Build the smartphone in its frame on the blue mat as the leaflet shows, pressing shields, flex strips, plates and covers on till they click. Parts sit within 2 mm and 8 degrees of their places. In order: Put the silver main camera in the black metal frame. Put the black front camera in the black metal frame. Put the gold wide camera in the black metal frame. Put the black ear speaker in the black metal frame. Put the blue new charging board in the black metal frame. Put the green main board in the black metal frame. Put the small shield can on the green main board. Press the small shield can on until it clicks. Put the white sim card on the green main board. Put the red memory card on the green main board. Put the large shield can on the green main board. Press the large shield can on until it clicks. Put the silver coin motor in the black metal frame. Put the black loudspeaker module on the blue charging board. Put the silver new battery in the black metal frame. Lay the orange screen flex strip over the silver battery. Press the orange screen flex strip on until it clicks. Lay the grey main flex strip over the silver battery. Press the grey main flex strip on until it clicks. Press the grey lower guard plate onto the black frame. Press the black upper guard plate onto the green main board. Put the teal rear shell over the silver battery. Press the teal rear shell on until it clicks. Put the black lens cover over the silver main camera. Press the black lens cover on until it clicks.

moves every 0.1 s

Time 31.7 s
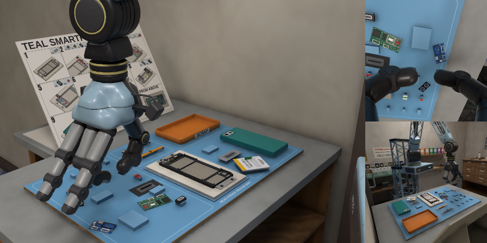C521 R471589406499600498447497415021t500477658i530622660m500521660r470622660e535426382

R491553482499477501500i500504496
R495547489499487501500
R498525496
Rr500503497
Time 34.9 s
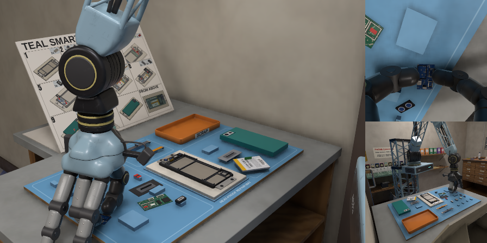C521 R464608407498600496461496408016t500479658i530613666m500518660r470614666e521439393

R500497500
R500493500
R504489502500506500500
R510486506500514500500
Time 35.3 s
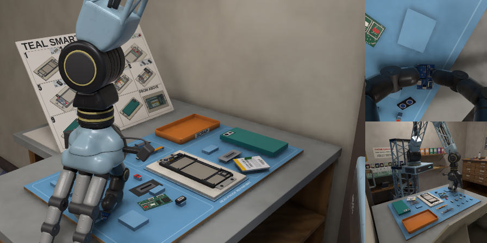C521 R465606407498600497459496409016t500479658i530611667m500518660r470613666e523437392

R520486511500528499500
R530489516500539499500
R541491522501545499500
R550492527501546499500
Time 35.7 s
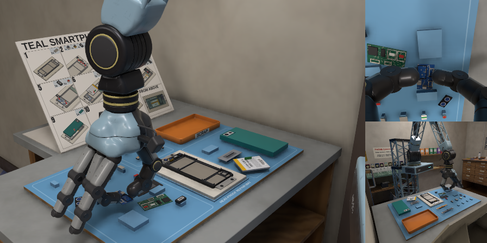C521 R477601414498600498419497441016t500479658i530611667m500518660r470613666e529431387

R554494529500546499500
R554496529500546499500
R553498530500545498500
R552500528500545498500
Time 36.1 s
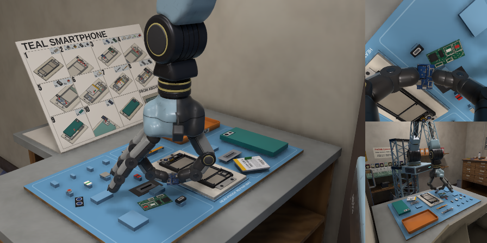C521 R500599426498600500400498506016t500479658i530611667m500518660r470613666e537427385

R545502525500546498500
R536505520500544499500
R523509513500533499500
R514512508501520499500
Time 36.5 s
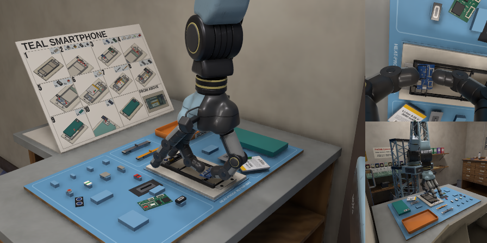C521 R515600434498600500419499559016t500479658i530611667m500518660r470613666e538428388

R506509503501509499500
R502503500
hold
hold
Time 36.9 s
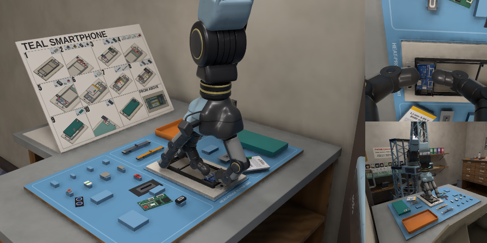C521 R517603435499600501427499568016t500479658i530611667m500518660r470613666e537429389

R500503500
R500505499499499500500
hold
R500501500
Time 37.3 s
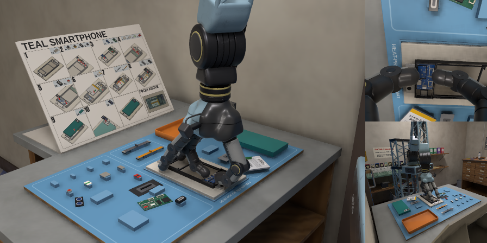C521 R517604435499600500426499568016t500479658i530611667m500518660r470614666e536430390

hold
hold
Rt500502499i500499500m500498499
Rt500501500i500499500m500499500
Rt500499500i500501500m500501500
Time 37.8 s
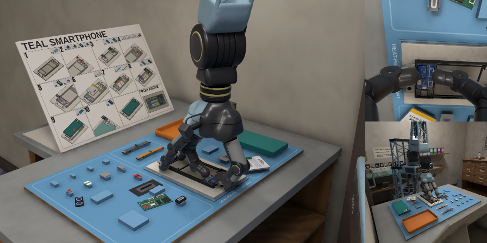C521 R517604435499600500426499568016t500479658i530610668m500518660r470614666e536430390

hold
Rt500498500m500502500
Rt500499500
Ri500500499
R500497500i500499500
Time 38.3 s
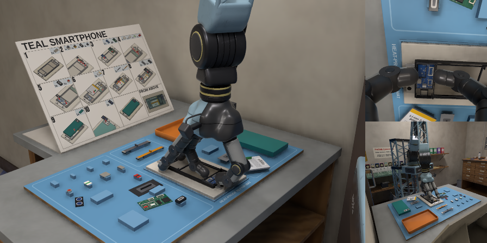C521 R517604435499600500426499568019t500477658i530611668m500520661r470614666e536430391

R499491500t500499500m500501500e501495490
R495470498500502500500t500495500i500503498m500505500r500502498e507484471
R490448495500504500500i500508494r500506495e517474453
R484441490500506500500i500510492r500509493e519474449
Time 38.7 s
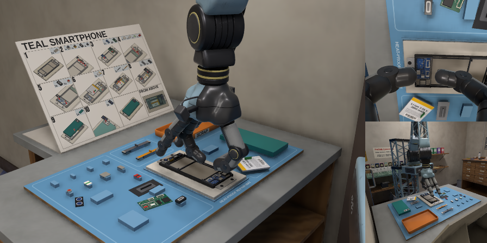C521 R515592434499600501428499570026t500474658i530614666m500523661r470615665e540424379

R470458484500510500500i500509493r500508494e507484460
R456478480500515500500i500506495r500505496
R448502476500517500500i500504497r500502498
R450522474500517500500
